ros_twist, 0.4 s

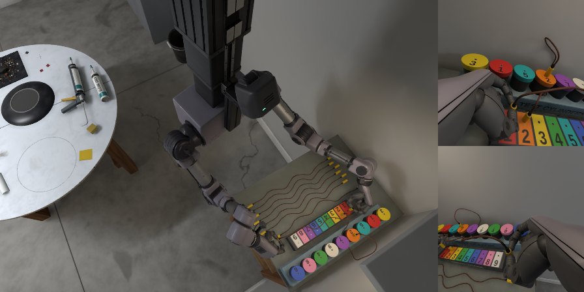R 561 -146 206, 9 71 -70, 96 -25 -12, 0, tips 15 36 109, 22 56 110, 5 45 62, -12 44 55, -28 40 50. L 708 236 77, -2 -76 -65, -99 -8 13, 0, tips 16 -35 109, 22 -56 110, 5 -45 62, -12 -44 55, -28 -41 50. Base. Camera 454 -369 1367, -29 25 -92, 66 75 -1

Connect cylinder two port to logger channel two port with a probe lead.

right_twist: {linear: {x: 0.000, y: 0.000, z: 0.000}, angular: {x: 0.00, y: 0.00, z: 0.00}}
right_gripper: {position: 0.000}
right_thumb: {thumb_x: 0.000, thumb_y: 0.000, thumb_z: 0.000}
right_index: {index_x: 0.000, index_y: 0.000, index_z: 0.000}
right_middle: {middle_x: 0.000, middle_y: 0.000, middle_z: 0.000}
right_ring: {ring_x: 0.000, ring_y: 0.000, ring_z: 0.000}
right_little: {little_x: 0.000, little_y: 0.000, little_z: 0.000}
left_twist: {linear: {x: 0.000, y: -0.005, z: -0.022}, angular: {x: 0.00, y: 0.00, z: 0.00}}
left_gripper: {position: 0.000}
left_thumb: {thumb_x: 0.000, thumb_y: 0.000, thumb_z: 0.000}
left_index: {index_x: 0.000, index_y: 0.000, index_z: 0.000}
left_middle: {middle_x: 0.000, middle_y: 0.000, middle_z: 0.000}
left_ring: {ring_x: 0.000, ring_y: 0.000, ring_z: 0.000}
left_little: {little_x: 0.000, little_y: 0.000, little_z: 0.000}
cmd_vel: {linear: {x: 0.000, y: 0.000}, angular: {z: 0.000}}
